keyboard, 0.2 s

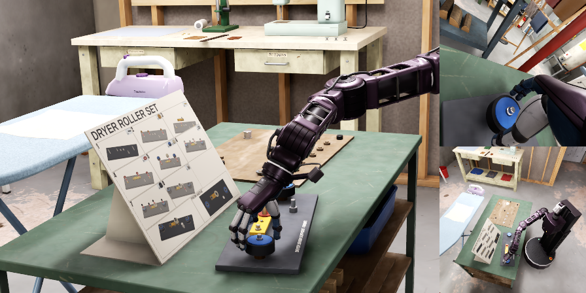R 50 556 1314, 0 100 0, -88 0 -47, 67, tips 13 -1 105, 20 79 105, 5 79 105, -8 34 52, -18 33 48. Base. Camera 609, -1 27 96, 100 5 0

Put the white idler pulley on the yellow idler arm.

> a2 r22 w9 e1 ring 0 0 1
